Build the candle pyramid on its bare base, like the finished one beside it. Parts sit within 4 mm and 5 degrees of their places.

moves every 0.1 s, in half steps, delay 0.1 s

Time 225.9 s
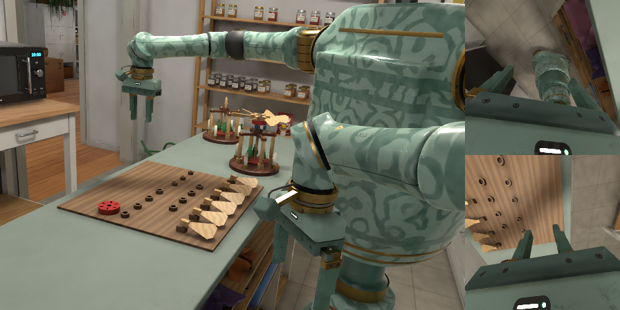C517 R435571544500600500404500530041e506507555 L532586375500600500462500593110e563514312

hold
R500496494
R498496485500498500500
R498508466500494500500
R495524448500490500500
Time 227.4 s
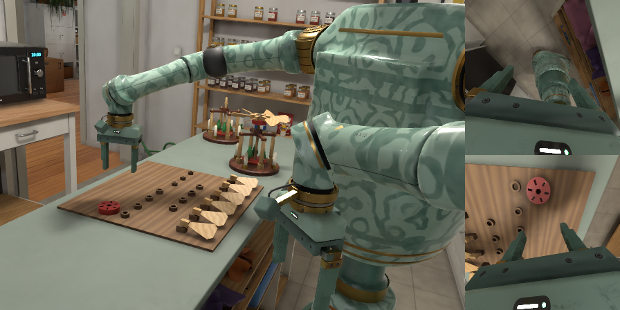C517 R429600502500600500400500504069e490520537 L532586375500600500462500593110e563514312

R492560431500484500500
R494554444499486502500
R496544465499490502500
R497528482
R499514496
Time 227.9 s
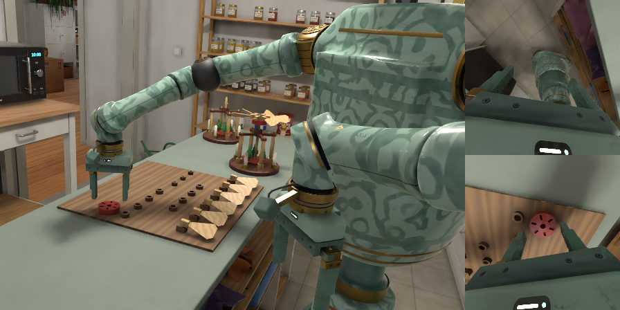C517 R428614488500600500400500492069e484528522 L532586375500600500462500593110e563514312

hold
hold
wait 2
R500510500
R500520500498498499500
R500528500
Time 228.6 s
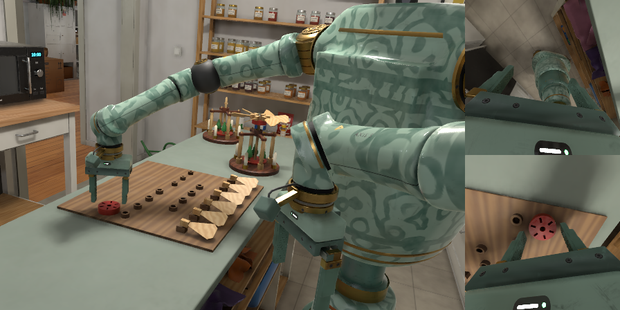C517 R427616487500600500400500492069e484530521 L532586375500600500462500593110e563514312

R500526500
R500516500
R500506500
hold
hold
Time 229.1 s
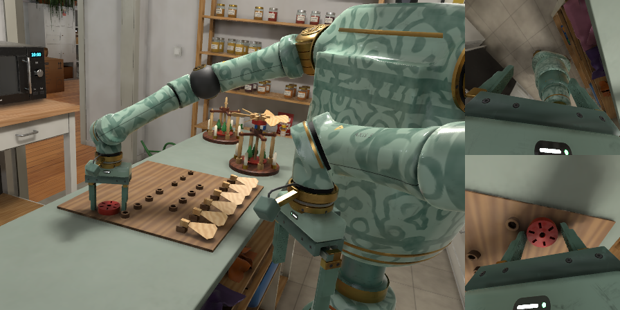C517 R427621487500600499400500492069e485533518 L532586375500600500462500593110e563514312

R502500501500500500486
hold
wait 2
R500498500
R500490500
R500480500
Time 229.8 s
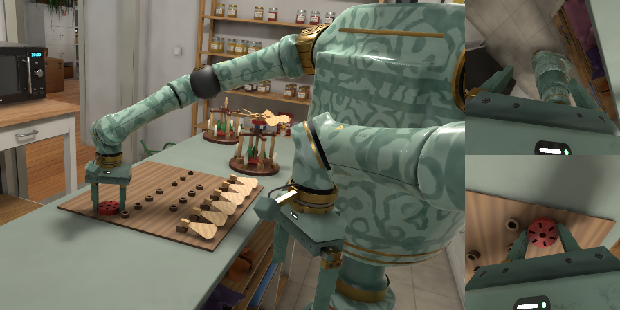C517 R427621487500600499400500492057e485533518 L532586375500600500462500593110e563514312

R502466501
R502456501
R500460500
R500472500
R500486500
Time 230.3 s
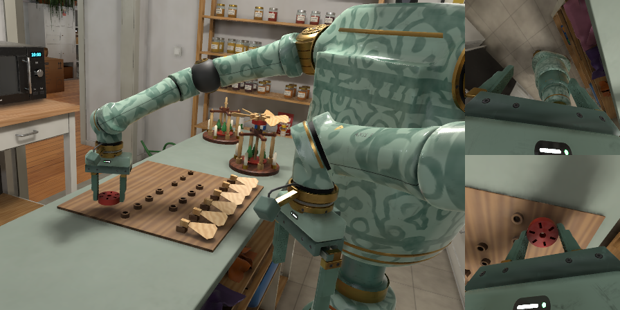C517 R427613487500600499400500492057e485529522 L532586375500600500462500593110e563514312

hold
hold
hold
B499498500
B496496500
B492493500
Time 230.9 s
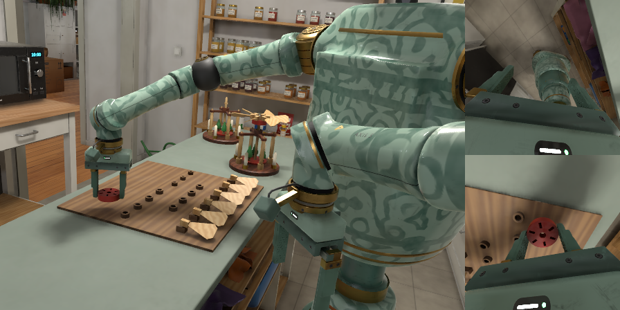C517 R427612487500600499400500492057e485528523 L532587375500600500462500593110e563514312

B489490500
B487486500
B484483500
B481480500
R501498502 B478478500
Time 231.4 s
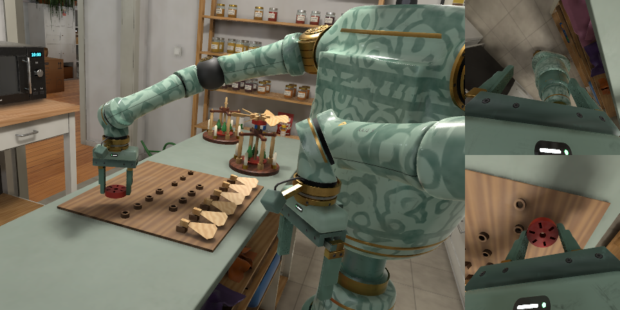C517 R430612495500600499400500492057e488528530 L535587383500600500462500593110e567514320

B476475501
B473473501
B471471500
B469469500
B467466500
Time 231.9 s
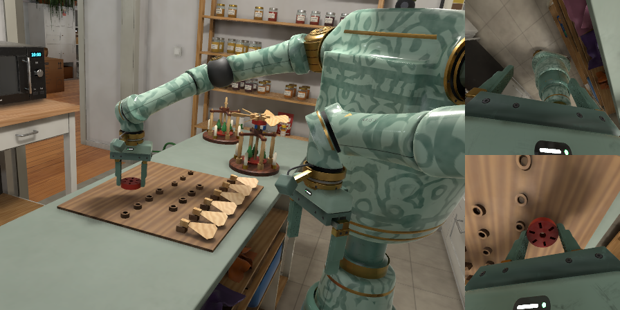C517 R437612512500600499400500491057e495528547 L542587400500600500462500592110e574514337

B466465501
B464464500
B463463500
B462461500
B462461501
